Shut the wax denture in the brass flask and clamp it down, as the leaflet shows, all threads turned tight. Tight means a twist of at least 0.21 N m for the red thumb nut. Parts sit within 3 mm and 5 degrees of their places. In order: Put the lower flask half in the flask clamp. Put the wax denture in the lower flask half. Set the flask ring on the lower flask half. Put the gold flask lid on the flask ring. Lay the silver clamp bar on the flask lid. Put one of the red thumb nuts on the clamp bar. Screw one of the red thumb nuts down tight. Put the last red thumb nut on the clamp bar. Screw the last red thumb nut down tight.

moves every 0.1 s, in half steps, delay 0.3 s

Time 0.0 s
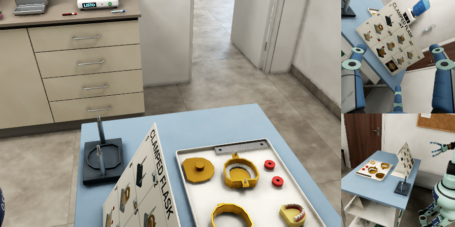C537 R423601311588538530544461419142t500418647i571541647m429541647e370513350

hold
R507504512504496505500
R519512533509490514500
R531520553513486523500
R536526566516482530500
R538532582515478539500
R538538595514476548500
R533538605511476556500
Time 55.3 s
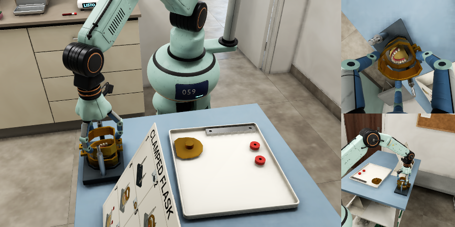C537 R449646419501600500564500423086t500448646i544524646m456526646e486544487

R500508500
R500508500
R501508502
R501510502
R500508500
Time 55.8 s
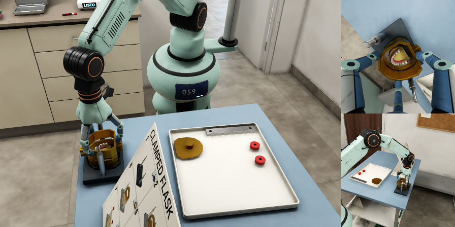C537 R449649419501600500564500423086t500448646i543525647m456526646e486546486

R500506500
R500506500
R500498500500500500500
hold
hold
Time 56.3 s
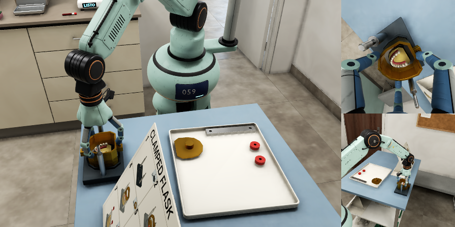C537 R449650419500600499564499423086t500448646i544525647m456526646e486546486

hold
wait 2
R500500500502500499500t500523496i467484491m532485492
R500504500t500510499i486493498m514494498
Rt500499500i501500500m499500500
R500502500t500497500i502501500m498501500
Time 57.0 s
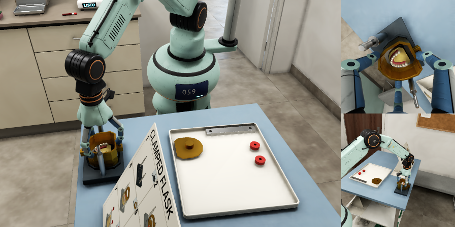C537 R449650419500600500564500423086t500448646i544525647m456526646e486546486

Rt500496500i503502500m497502500
Rt500495500i505503500m496502500
Rt500497500i505503500
R500498500i503502500
R500484500
R500470500
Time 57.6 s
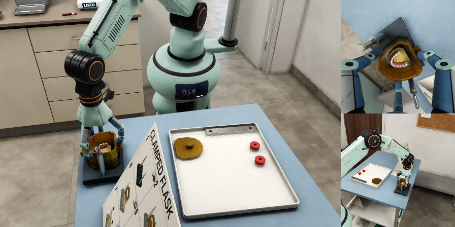C537 R449651419500600500564500423097t500442646i549528647m451529646e486546485

R500464500
R500462500
R500468500
R500476500
R500486500
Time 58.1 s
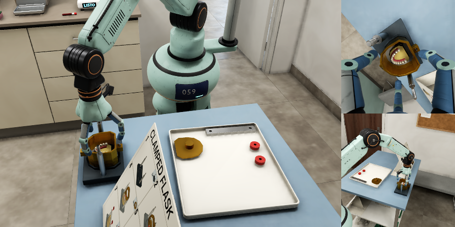C537 R449644419500600500564500423100t500442646i551529647m450529646e487543487

hold
hold
hold
R502482499t500513500i490494500m511493500
R507464502498500501500
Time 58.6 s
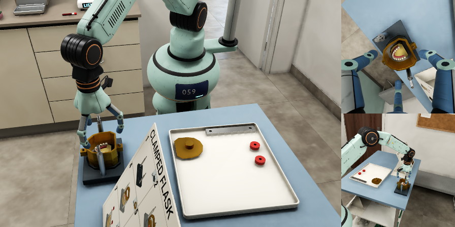C537 R449640419500600500564500423100t500442646i551529647m450529646e487542488

R524456506493500503500t500510500i490494500m511494499
R542462510486500508500t500510494i490494493m510494492
R566480516475500512500t500511490i489494490m511494488
R583502522464502513500t500511488i489494488m510494489
R593522525459502511500t500510493i495497496m503498498
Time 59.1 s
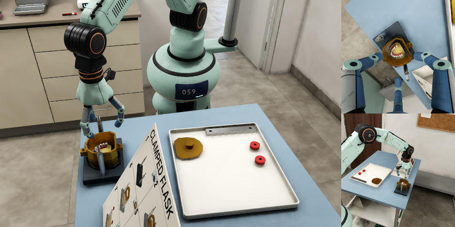C537 R455631421496600492564496423064t500460643i535520643m466520642e492534494

R594534527460500509500t500505500i495497500m504497500
R591542525472500504500t500496503i497499497m503498498
R590544524484502497500t500497498i499499496m501499496
R589548520497502493500t500501496i500500497m500500498
R588548518511500489500t500504496i499499499m501500499
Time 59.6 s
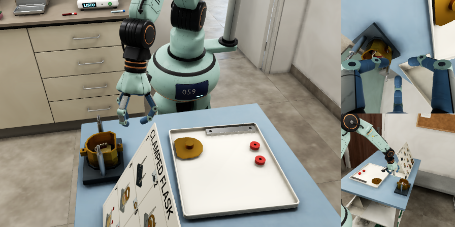C537 R477638426489592462564478427044t500469637i526515636m474515635e507521508

R587548514529500487500t500504499
R580546513542500486500t500504499i491495496m508495496
R571544512545500489500t500501500i499500500m501500500
R564540510540500491500
R555538509528500496500m497502502
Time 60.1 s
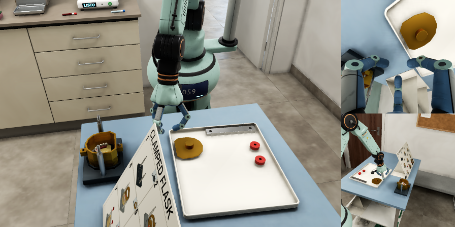C537 R501651432497598478561485423038t500472632i523513632m477513632e513525501

R544532509515500499500
R533528509506500498500
R521522505
R510512503
R503504501
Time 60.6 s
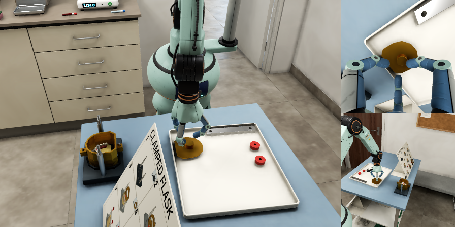C537 R515661435500600500561500421039t500472632i524514632m476514632e517532491

hold
hold
R498506494
R496512491
R498518494
R499522498
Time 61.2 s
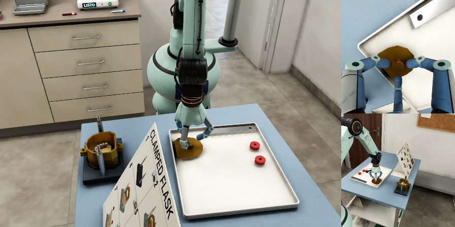C537 R516663435500600500561500421039t500472632i524514632m476514633e518534490

R500520500
R500514500
R500508500
hold
hold
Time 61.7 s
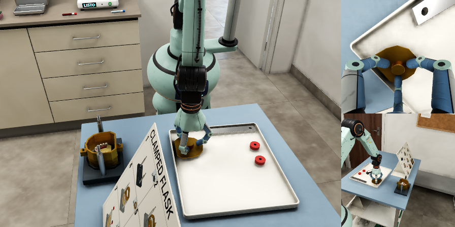C537 R516668434500600500561500421039t500472632i524514632m476514633e518537487

hold
Rt500506500i496497500m504497500
hold
Rt500505500i496498500m504497500
Rt500503500i496498500m504498500
Rt500502500i496498500m504498500
Rt500503500i496498500m504498500
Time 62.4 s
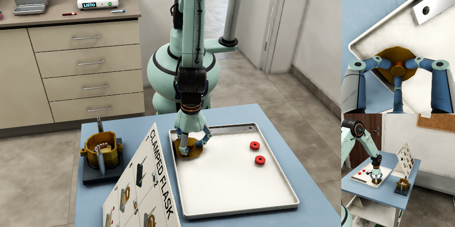C537 R516668434500600500561500421031t500477632i521512632m479512633e518537487

Rt500503500i500499500m501500500
Rt500504497i492496495m508496495
Rt500510493i484491488m516491488
Rt500514489i479488482m521488482
R500490500t500514491i480488484m520488484
R497474499
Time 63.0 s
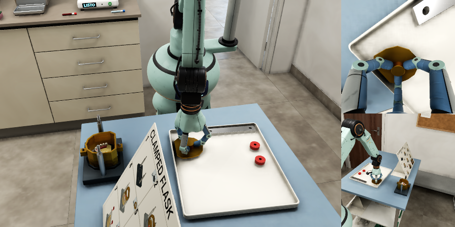C537 R516668434500600500561500421022t500480632i517510632m484509632e518537487

R490460497500508500500m520489484
R479452495501524502500
R467456493501540502500
R460462491500552500500
R456470491500560500500
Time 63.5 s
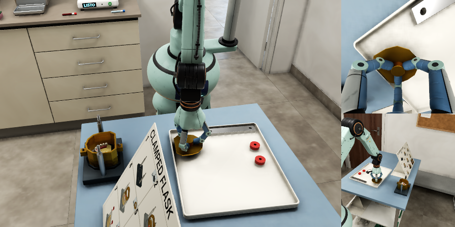C537 R514662434500600500557500418022t500481632i517509632m484509632e517533490

R456474491500564500500
R459478492500564500500
R459480492501564502500
R459484492501564502500
R460486491500562500500
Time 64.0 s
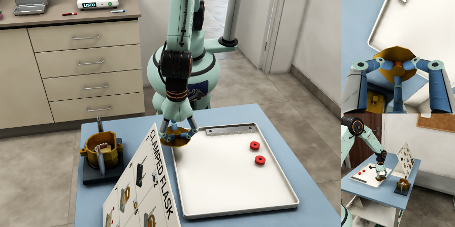C537 R503654431501600500507500400022t500481632i517509632m484509632e512531493

R462484491500562500500
R463486493501564502500
R463486493501564502500
R463488493500564500500
R460488491498564501500
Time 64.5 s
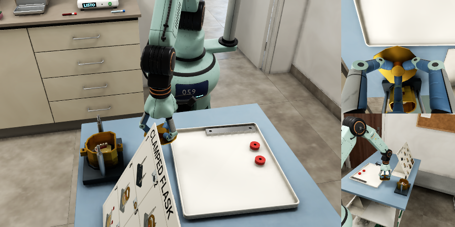C537 R492650429501600500449501414022t500481632i517509632m484509632e507532493

R461488493499562503500
R463486493501564502500
R463488493500564500500
R460488491500564500500
R461488493501564502500
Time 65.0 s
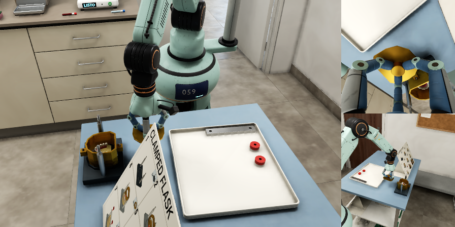C537 R482647427500600500409500458022t500480632i517509632m484509632e503533492

R459488492501564502500
R456488491498564501500
R456488491498564501500
R453488490501564502500
R449488489501564502500
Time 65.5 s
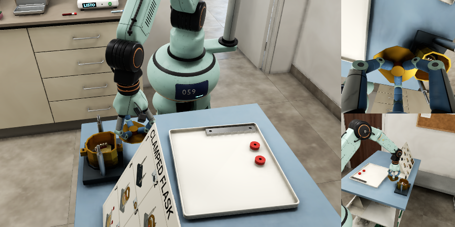C537 R471645424501600500402501518022t500480632i517509632m484509632e497535491

R444486489500562500500
R442490488500550500500
R437498487498528501500
R452510491498510501500
R477522496
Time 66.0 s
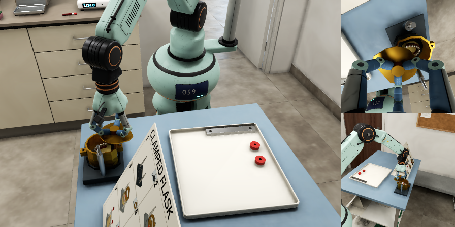C537 R457642421501600500428501570022t500480632i517509632m484509632e490540489

R498524501501500502500
hold
hold
R500496500
hold
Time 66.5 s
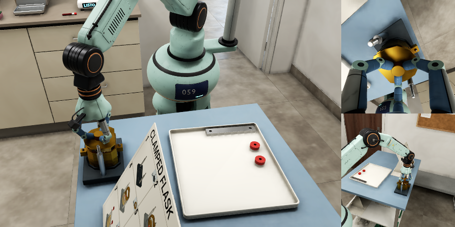C537 R449646419500600500435500576022t500480632i517509632m484509632e487544487

R500498500500502500500
R499502503499504498500
R499504503499504498500t500514490i480490485m519488484
R501506502
R500508500502502499500
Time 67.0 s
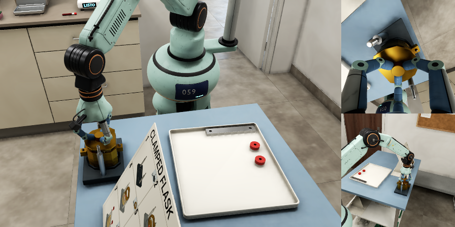C537 R449647419500600499436501577022t500480632i517509632m484509632e486544487

R500508500
R500506500500500500500
R501504502
R501504502
R501506502
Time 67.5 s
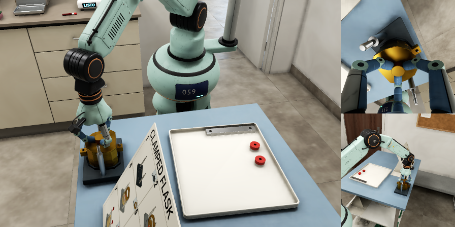C537 R449649419501600500437500577022t500481632i517510632m484509632e486546486

R500498500
hold
R500498500
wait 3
Rt500511492i484491488m516490487
R500502500t500504497i493496496m507496496
Rt500499500i501500500m499500500
Rt500497500i502502500m498502500
Rt500495500i504503500m496503500
Rt500487503i514508504m486509504
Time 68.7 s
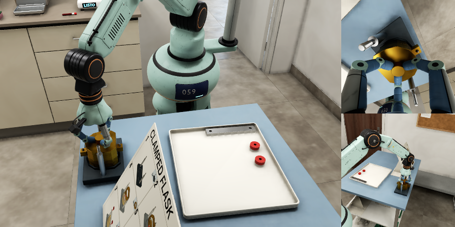C537 R449649420501600500437501577023t500480632i517510632m483509632e486546486

Rt500484510i519511513m476514514
R501496502t500473514i526514514m475514513
R501484504t500476510i525514511m476514510
R506472504500500500500t500480505i525514506m474514506
R530464506494500502500t500491501i517510502m488507502
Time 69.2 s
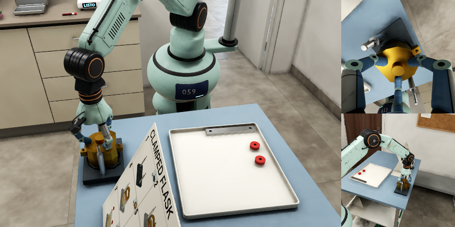C537 R449647419500600500437501577060t500460641i532519641m468519642e486545486

R563462515485498506500t500500499i500501500m501499500
R597482525471496513500t500504499i493496499m507496499
R615504531457496516500t500503500i492496499
R622516533454494513500
R620522536459494509500i498499500
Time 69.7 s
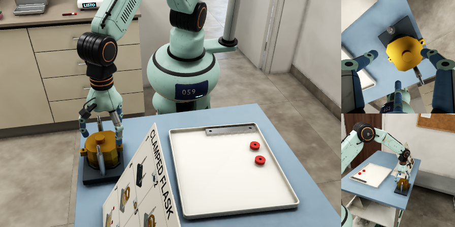C537 R464641423494598484435509576096t500445646i550529647m451528647e496532496

R615526533479494501500
R614530530500492494500
R617532526509492490500
R619532526513494489500
R612532524524494491500
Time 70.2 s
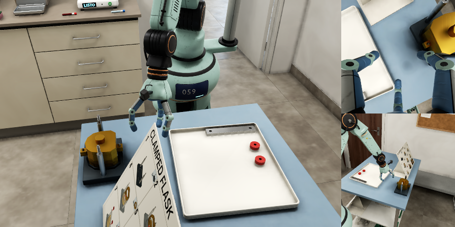C537 R493646431492592462431522569093t500446646i547527647m453527647e512521507

R606532520536494495500
R587528516536498499500
R573526513530500501500
R554524512517500500500
R535522508
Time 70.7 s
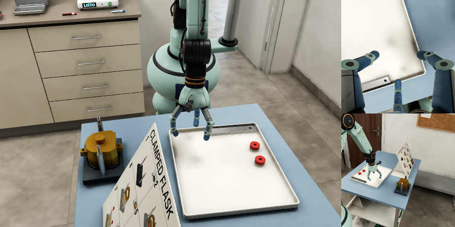C537 R522655438498599484429510569093t500446646i547527647m453527647e521525501

R517512504
R505504502
hold
hold
hold
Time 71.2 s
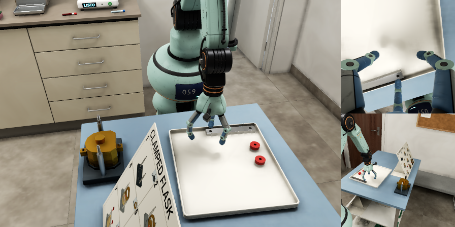C537 R531659441498600491429504570093t500446646i547527647m453527647e526528497

R500504500502498499500
R502510499502496499500
R502512499500496500500
R503512501
R501512502500498500500
R500512500
